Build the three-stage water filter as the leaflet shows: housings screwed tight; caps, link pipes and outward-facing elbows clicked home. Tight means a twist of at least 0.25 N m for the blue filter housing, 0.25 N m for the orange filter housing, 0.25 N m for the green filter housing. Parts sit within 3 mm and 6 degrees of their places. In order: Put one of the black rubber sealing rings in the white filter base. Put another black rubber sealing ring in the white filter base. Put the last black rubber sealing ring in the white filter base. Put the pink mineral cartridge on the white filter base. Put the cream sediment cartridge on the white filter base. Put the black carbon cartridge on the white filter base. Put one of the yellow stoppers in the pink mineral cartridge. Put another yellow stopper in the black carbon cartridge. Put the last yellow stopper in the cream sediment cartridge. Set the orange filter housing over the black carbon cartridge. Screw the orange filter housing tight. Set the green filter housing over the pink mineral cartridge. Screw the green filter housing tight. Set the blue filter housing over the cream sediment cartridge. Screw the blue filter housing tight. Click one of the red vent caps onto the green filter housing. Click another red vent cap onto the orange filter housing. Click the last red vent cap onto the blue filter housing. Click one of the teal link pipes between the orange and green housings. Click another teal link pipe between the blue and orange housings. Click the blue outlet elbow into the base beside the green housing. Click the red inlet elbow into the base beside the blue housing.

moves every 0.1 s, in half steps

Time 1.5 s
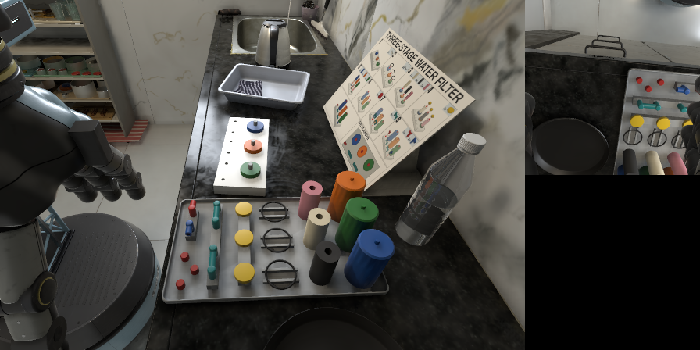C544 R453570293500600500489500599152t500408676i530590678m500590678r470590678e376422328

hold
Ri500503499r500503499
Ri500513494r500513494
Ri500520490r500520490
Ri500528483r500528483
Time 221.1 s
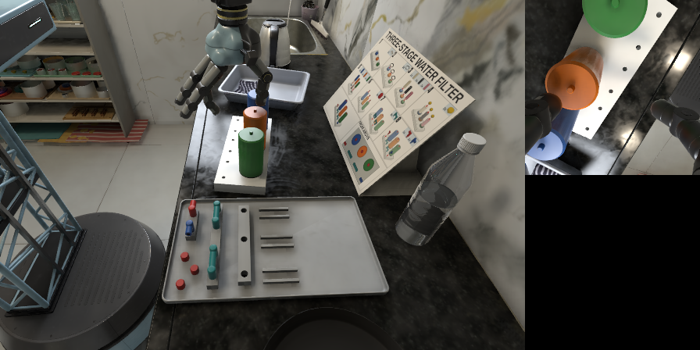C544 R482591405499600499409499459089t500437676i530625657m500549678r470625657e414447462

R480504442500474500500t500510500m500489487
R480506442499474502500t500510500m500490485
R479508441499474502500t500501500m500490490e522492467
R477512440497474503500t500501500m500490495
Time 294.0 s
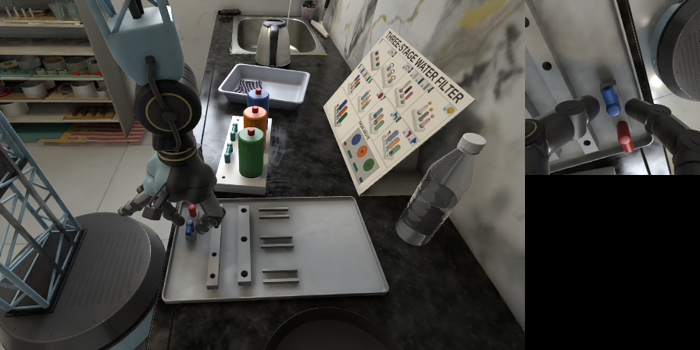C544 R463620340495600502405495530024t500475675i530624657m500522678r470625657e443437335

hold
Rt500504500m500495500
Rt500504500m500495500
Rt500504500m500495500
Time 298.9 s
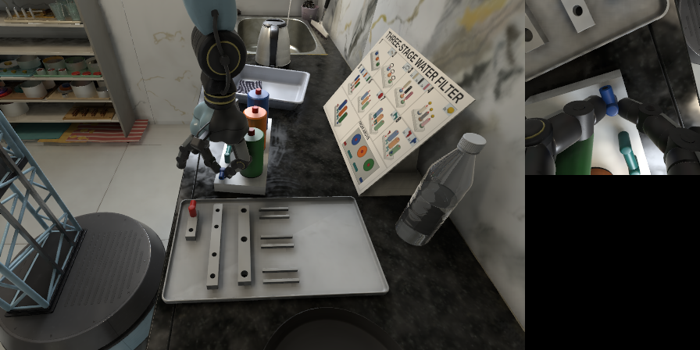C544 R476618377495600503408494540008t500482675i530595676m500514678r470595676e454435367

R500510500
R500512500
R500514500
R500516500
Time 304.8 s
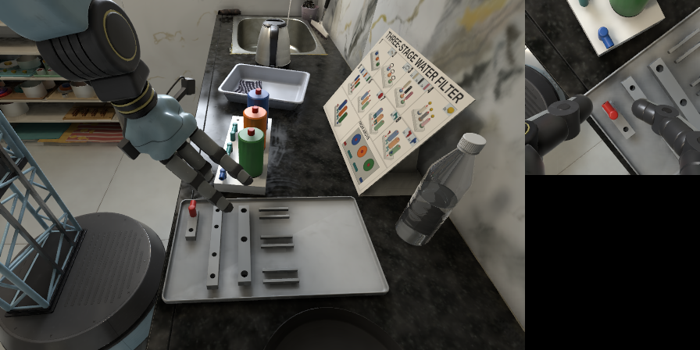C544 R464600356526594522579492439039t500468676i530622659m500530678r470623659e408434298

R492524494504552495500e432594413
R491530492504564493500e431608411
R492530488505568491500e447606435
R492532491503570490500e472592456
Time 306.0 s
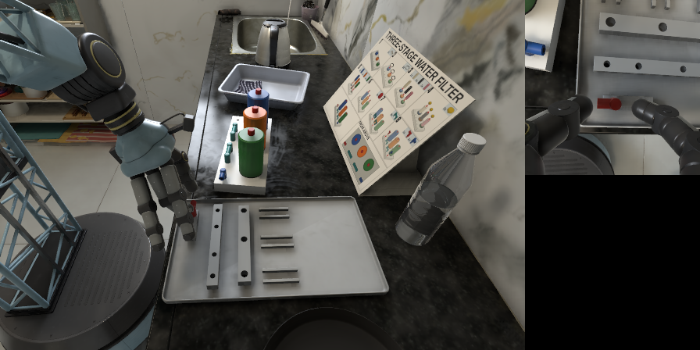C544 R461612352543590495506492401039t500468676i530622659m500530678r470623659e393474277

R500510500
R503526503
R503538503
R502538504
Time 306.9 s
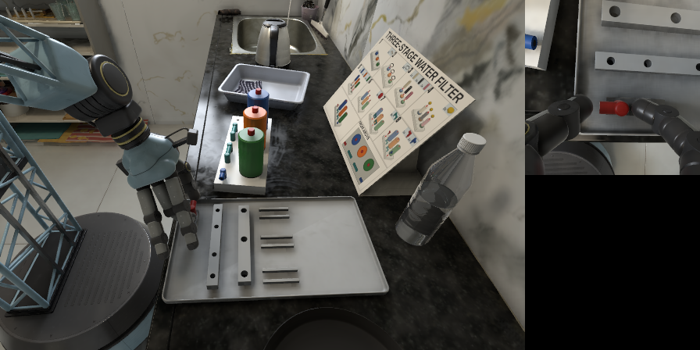C544 R462620352543590495506492401039t500468676i530622659m500530678r470623659e394481277

Rt500504500m500495500
R500500500
Rt500504500m500495500
Rt500504500m500495500
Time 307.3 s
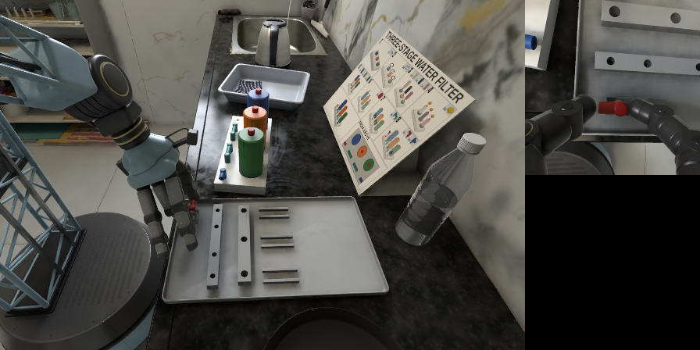C544 R462620352543590495506491401031t500471676i530624657m500526678r470622660e394481277

Rt500504500m500495500
Rt500504500m500495500
Rt500501500m500497499
Rt500505498i500496504m500490496r500500499
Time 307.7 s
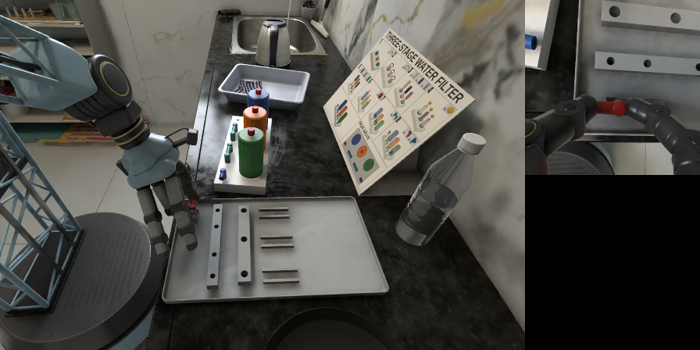C544 R462620352543590495506491401026t500473676i530624657m500523678r470622660e394481277

Rt500509497i500493506m500484494r500496503
R500496500t500511496i500493506m500483493r500493506
R500482500t500511496i500492506m500483494r500493505e496486499
R497468503i500492506r500495503e493478499
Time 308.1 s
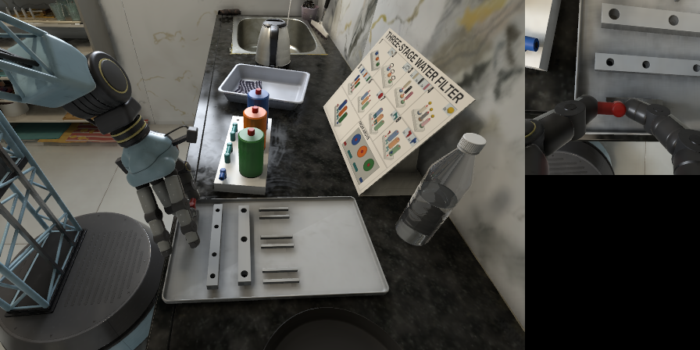C544 R462619352543590495506492401024t500474675i530617663m500521677r470613667e394480277

R490466515i500492506r500496503
R483472533500502497500i500492505r500493504
R471480559i500492505r500493504
R461490585501502496500i500492505r500496502e522556508
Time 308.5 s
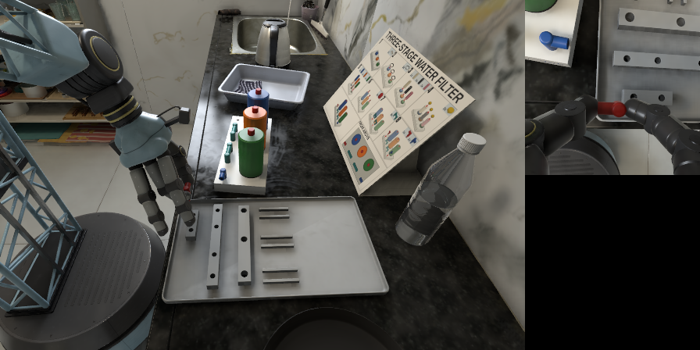C544 R458613360544590494505491400024t500474675i530606671m500521677r470604672e395479278

R464496603499504494500i500492505r500495502e542582519
R474498613501504493500r500495503e559596536
R490498616499504492500r500494503e577594551
R500498619499504492500i500499500r500495503e584596562
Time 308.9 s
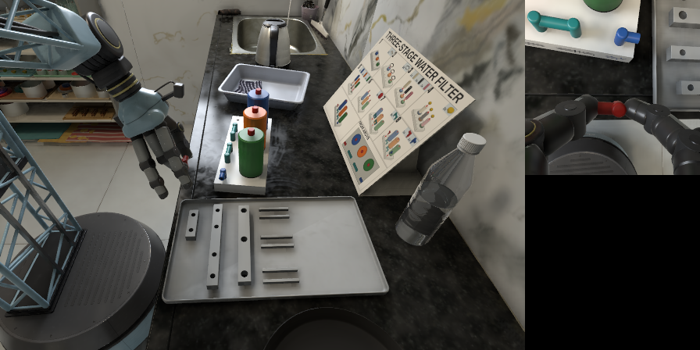C544 R453612383548587493502492400024t500474675i530600675m500521677r470599675e405496284

R511498618499506492500e590596577
R514498618499506492500e589592587
R521498616499506492500i500497501r500499500e589582597
R523498613500504490500e580574600
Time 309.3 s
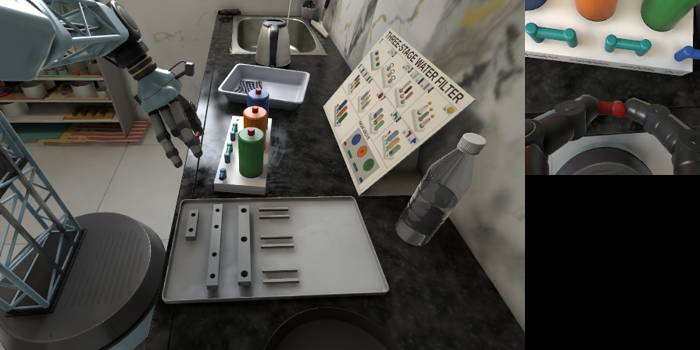C544 R457611406552585491497491400024t500474675i530598675m500521677r470596676e423514300

R527498603499504492500e568564593
R528498588499504492500i500497501r500499500e568534590
R530498580501504493500e570506591
R537498577501502493500e568492590
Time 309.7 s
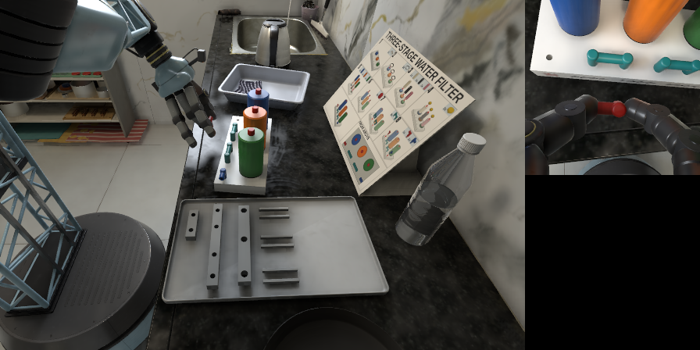C544 R463611424556582489494492401024t500474675i530595676m500521677r470595676e438521319

R546496577499502494500e555502584
R554498576499502494500e543514577
R562502575499504494500
R557508563501502496500
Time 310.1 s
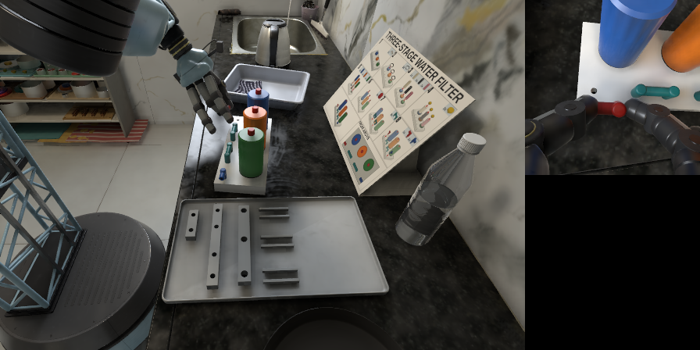C544 R473611437558580488491491401024t500474675i530594676m500521677r470595676e447523335

R541514544
R522514521501500498500
R508508506
hold
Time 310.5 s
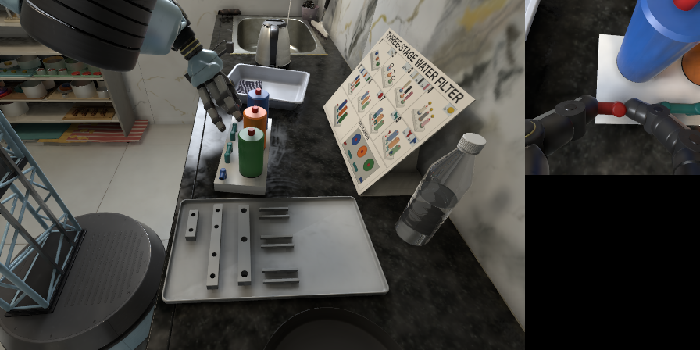C544 R479613443559580487490491401024t500474675i530594676m500521677r470595676e450525342

hold
hold
R502506501501496498500t500513496i500501500m500480493
R503510503501494498500t500517494m500474489
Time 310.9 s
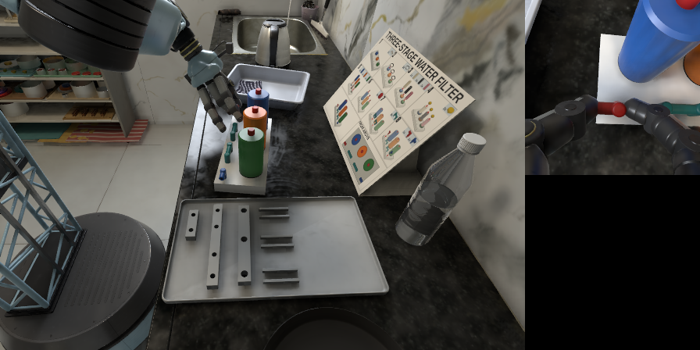C544 R479614444560580489492492401024t500474675i530595676m500521677r470595676e450525341

R502512501t500518493m500473488
R500508500502498501500m500472488
R497506500i500499500
R494502501
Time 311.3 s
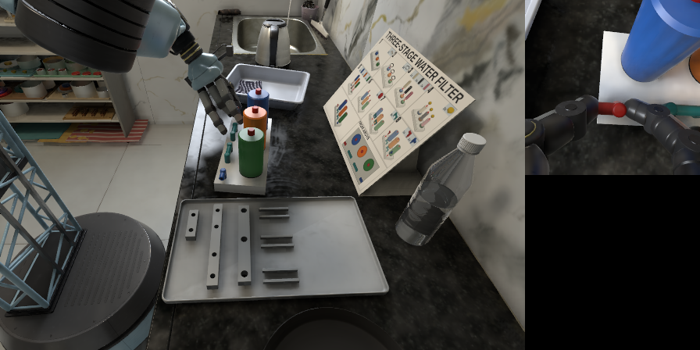C544 R478616444559580490494493400023t500475675i530595676m500521677r470595676e450525341

R493502499499500502500
R494502501499500504500
R503502500500500513500e496500492
R508502499502500520500
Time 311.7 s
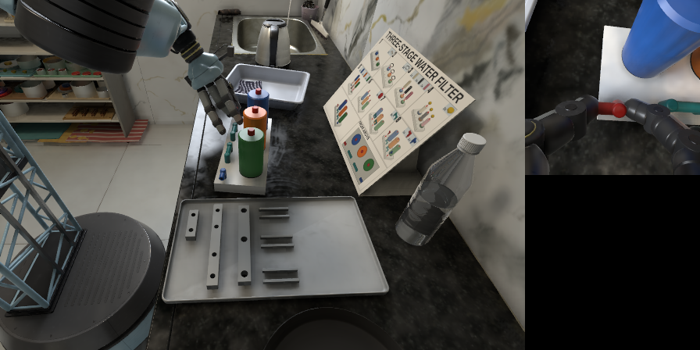C544 R478616444555583490494492401023t500475675i530594676m500521677r470595676e449525340

R513502497502500525500
R513500500502500525500
R510502500502500520500
R506502499501500511500
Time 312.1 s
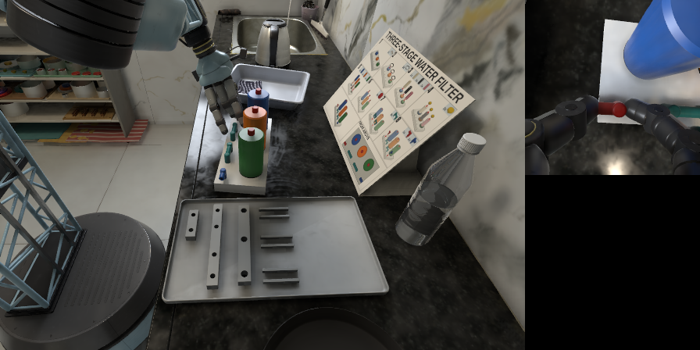C544 R480617444543590491495492400023t500475675i530594676m500521677r470595676e449523338

R501502498
hold
hold
R500504500500504500500
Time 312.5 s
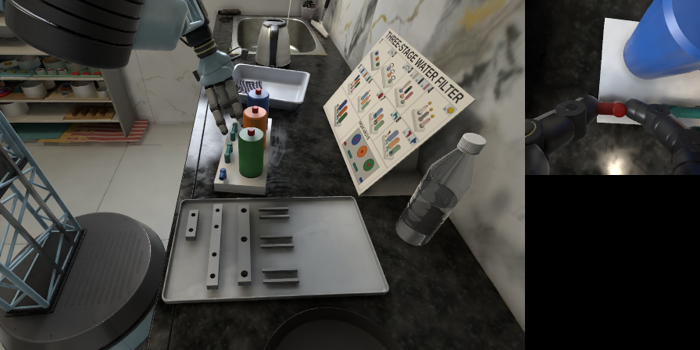C544 R480617444541591491495493400023t500475675i530594676m500521677r470595676e449523338

R502506501500506500500
R502510501500506500500
R503510500
R503510500
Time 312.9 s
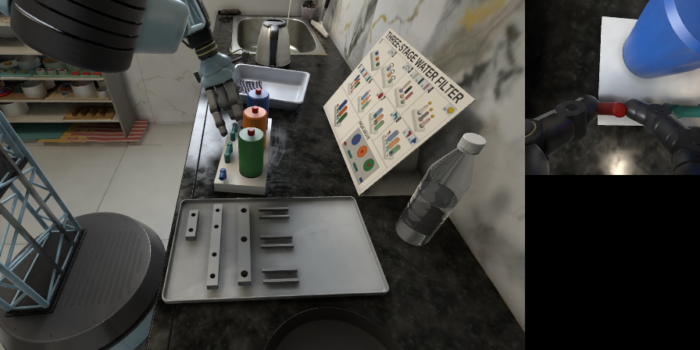C544 R480618444541591490492493401023t500475675i530594676m500521677r470595676e449524339

R503512500
R503514500
R504516498
hold
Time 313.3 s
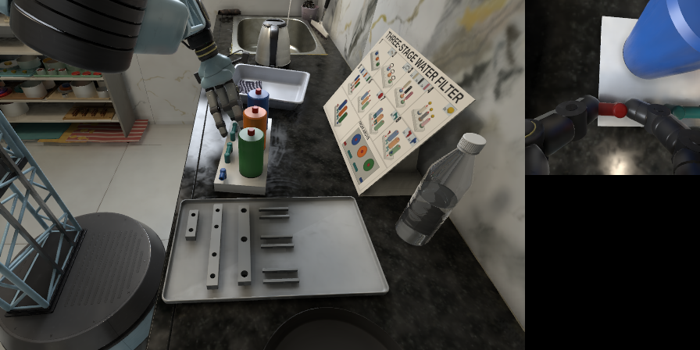C544 R481619444541590490492493401023t500476674i530594676m500522677r470595676e449524339

hold
R503508500t500514495m500475490r500499500e496508499
R500502500t500510497m500481493e497506500
R500498500t500508498m500485495e498502499
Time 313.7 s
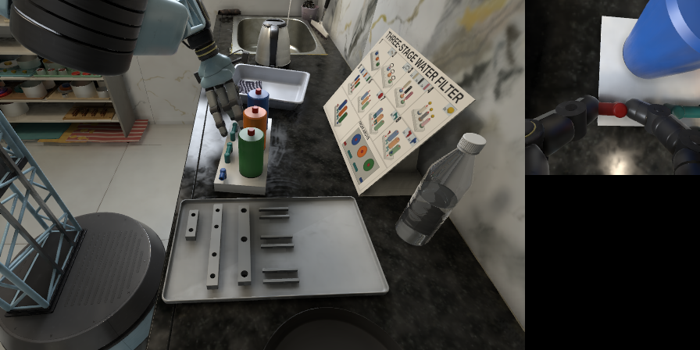C544 R480619443541591490492493401023t500476674i530594676m500522677r470594676e449525339

R499492502t500506499m500488497
R499488502t500505499m500490497
R499488502t500504499m500491497r500501500
R500488500t500503499i500502499m500492497r500502499
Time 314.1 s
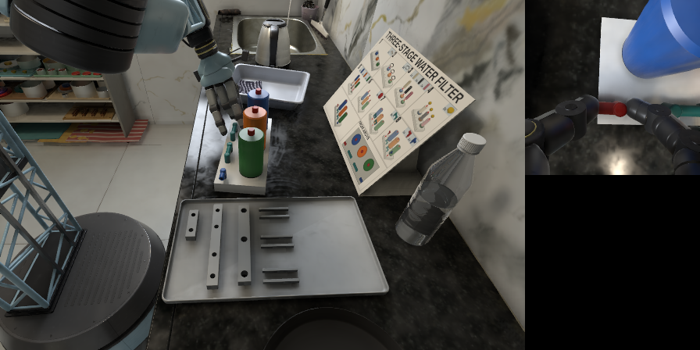C544 R480617443541591490492493401025t500475675i530594676m500523678r470594676e449524339

Ri500504498r500504498
Rt500502500i500506497m500493498r500506497
R499498502i500507497r500507497
Ri500507497m500494498r500507497
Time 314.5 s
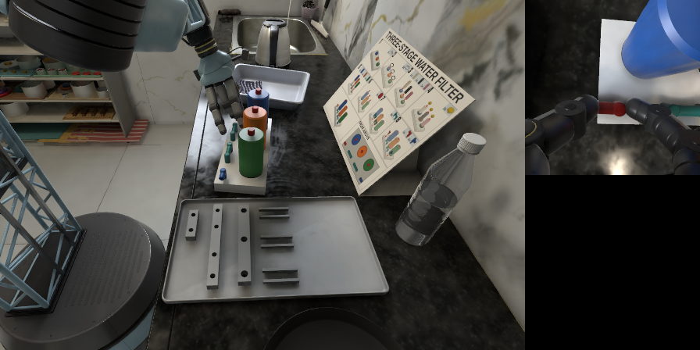C544 R480617443541591490492493401026t500474676i530600674m500523678r470600674e449524338

R499496502t500501500i500501499m500497499r500501499
R499494502t500500499i500495502m500499500r500495502
R499490502t500499500m500500499r500495502
R500490500m500500499
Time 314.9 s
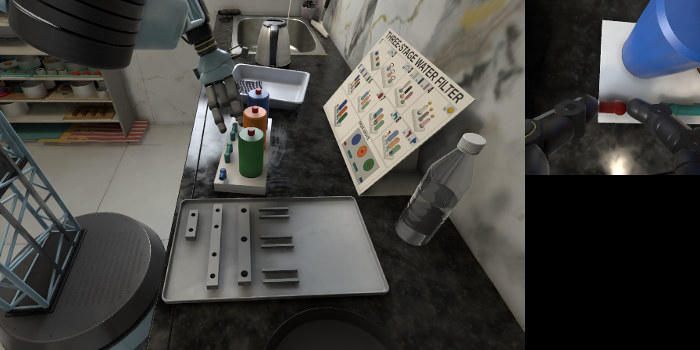C544 R480615444541591490492493401027t500474675i530598674m500524678r470598674e449523338

R500492500t500498500m500501499
Rt500498500
Rt500494500i500512494m500506500r500511494
Rt500494500i500519489m500506500r500515492
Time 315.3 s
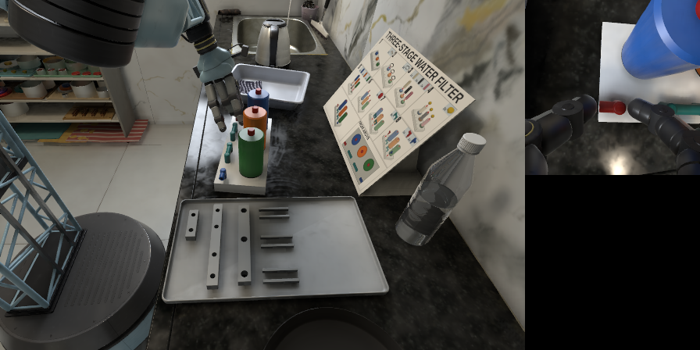C544 R480615444541591490492493401033t500471676i530604672m500527678r470603672e449522338

Ri500519488r500520487
R500496500t500499500i500515489m500501500r500516489
R498482499t500497500i500509492m500503500r500511492
R493464499t500493500i500506495m500507500r500507495e501486493
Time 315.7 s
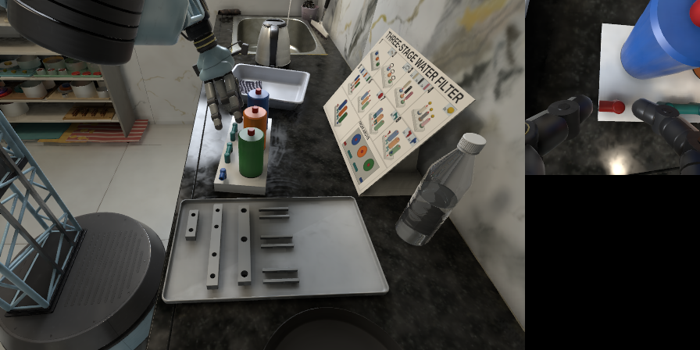C544 R480613444541591490492493401041t500467676i530622659m500531678r470623659e450522338

R477450496500496500500t500490500m500510500e499482486
R460446495500490503500t500488500m500511500r500501499
R455452491499476504500t500488500i500501499m500511500
R458462491501462508500t500490500m500509500r500502498
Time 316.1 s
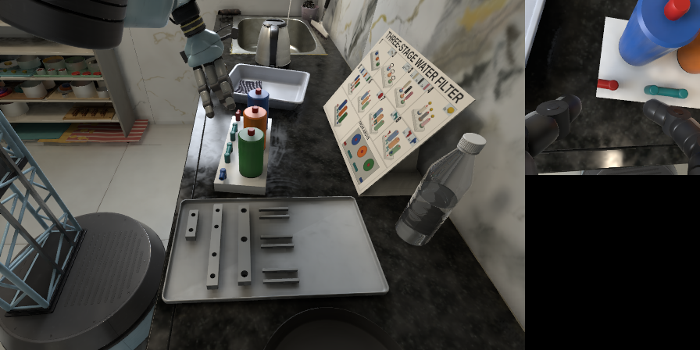C544 R473603443541591494503492400066t500454676i530624657m500544678r470623659e449516334

R464468491500442513500t500494500e485434443
R464468491500428516500e480420437
R466468490497420516500e482408443
R469468490496420517500e485404456
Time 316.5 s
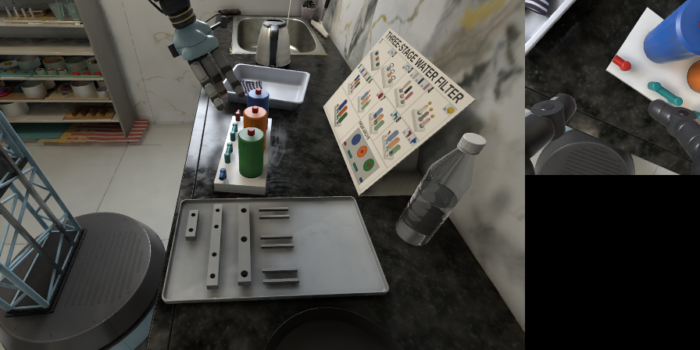C544 R466597441533594509545493411074t500450676i530625657m500548678r470623659e446501324

R475468490494422516500e489402473
R478468489493424515500
R478468489491426514500e497406495
R478466489490426512500e497416500
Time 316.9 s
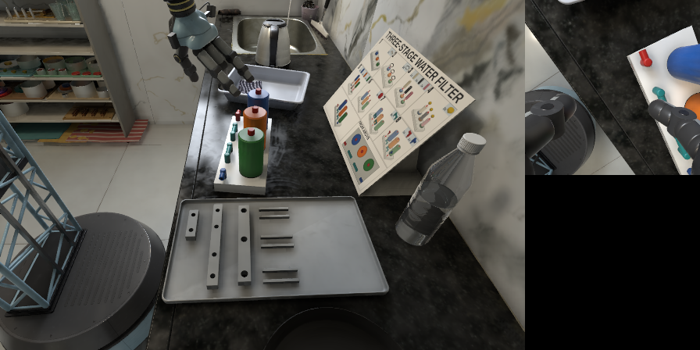C544 R460590439515597517587495452074t500450676i530625657m500548678r470623659e445481320

R481468489490428510500e499424507
R482468488488428508500e501428514
R482466488486426507500e503432521
R482464488485422506500e505438525
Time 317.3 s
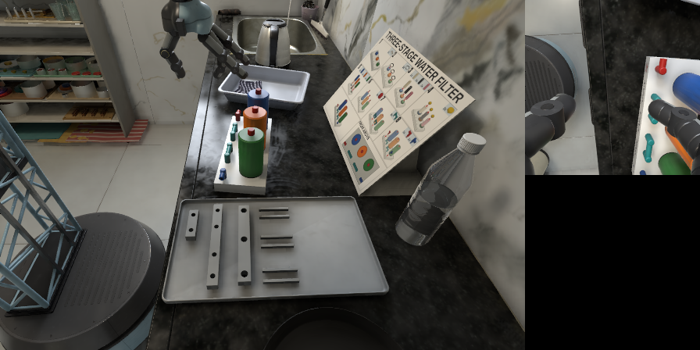C544 R456584437505599514600496495074t500450676i530625657m500548678r470623659e445467323

R483462486485422503500e506442531
R484460484485422503500e502444525
R488462483486432501500e499452520
R497466482490446500500e494460511
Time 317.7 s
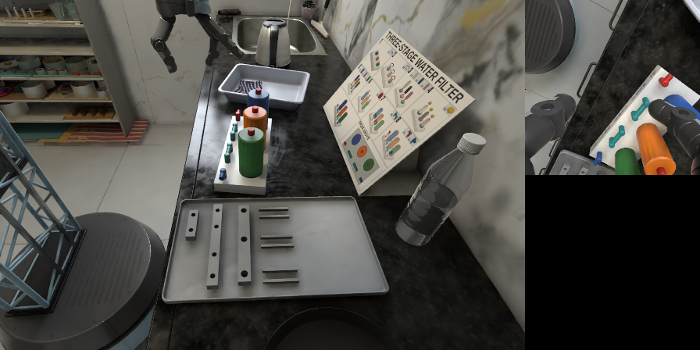C544 R453576433499600503586499551074t500450676i530625657m500548678r470623659e445456327

R512476479493464499500e493474502
R532486477494476498500e492484494
R538500479496488499500
R534514484498494499500
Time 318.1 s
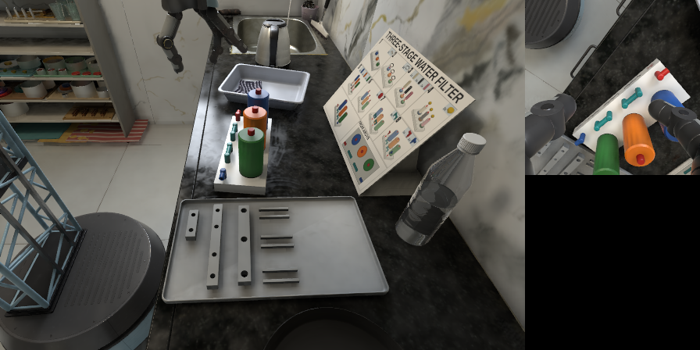C544 R458574429500600500577500563074t500450676i530625657m500548678r470623659e444452327

R520516491
R508510496500500500500
hold
R500500500
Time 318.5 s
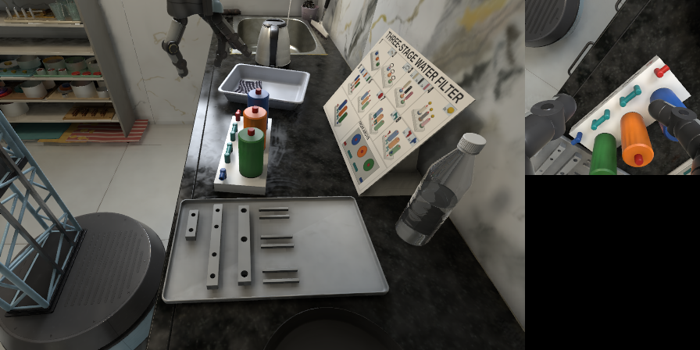C544 R460576428500600500577500564074t500450676i530625657m500548678r470623659e444453326

hold
hold
hold
hold
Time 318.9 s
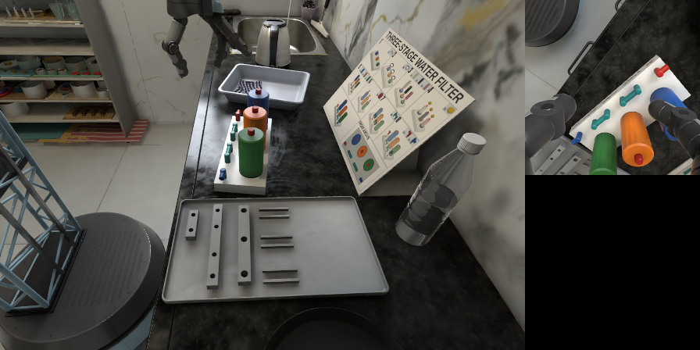C544 R460576428500600500577500564074t500450676i530625657m500548678r470623659e444453326

hold
hold
hold
hold
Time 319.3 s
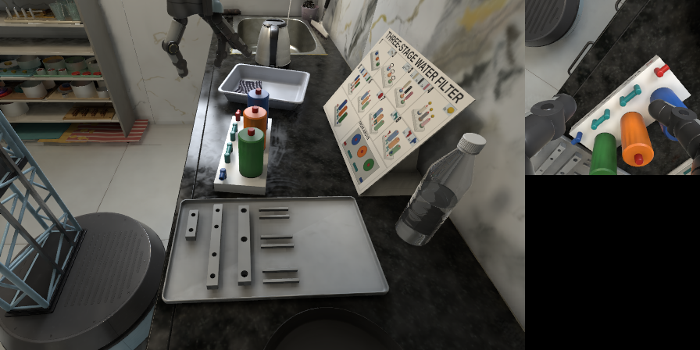C544 R460576428500600500577500564074t500450676i530625657m500548678r470623659e444453326

done
